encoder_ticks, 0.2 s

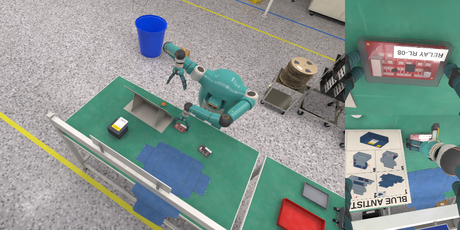R joints 112 117 -49 130 129 -93 -42, 297 -302 348, 32 17 -93, -6 99 16, 126, tips 0 -76 146, 12 74 146, -12 74 147. L joints 108 11 -87 87 78 -77 10, 401 -154 20, 21 -4 -98, 3 100 -3, 106, tips 0 63 146, 12 -60 147, -12 -60 147. Torso joints 456. Base. Camera 1303 137 1464, -54 -23 -81, -51 85 10
3317,3375,1491,3529,3512,987,1574,126,0,-76,146,12,74,146,-12,74,147,3277,2175,1061,3042,2941,1177,2157,106,0,63,146,12,-60,147,-12,-60,147,456,0,0,2048

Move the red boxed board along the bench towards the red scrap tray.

3318,3374,1492,3529,3512,987,1575,126,0,-76,146,12,74,146,-12,74,147,3291,2195,1079,3064,2957,1159,2156,91,0,54,147,12,-53,148,-12,-53,148,456,0,0,2048
